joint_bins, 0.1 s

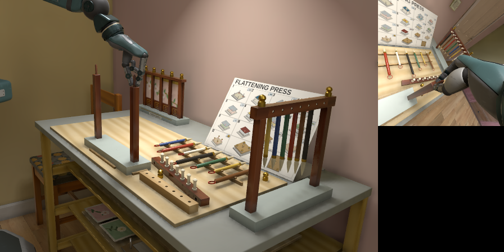R joints -11 41 65 36 0, 764 151 293, 2 1 -100, 98 18 2, 0, tips 15 35 124, 17 53 126, 7 45 63. Torso joints 622. Base. Camera 1394 -695 462, -45 85 -28, 88 48 5

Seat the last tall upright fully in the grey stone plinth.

128 128 127 128 128 0 128 125 129 128 132 129 128 128 128 128 128 128 128
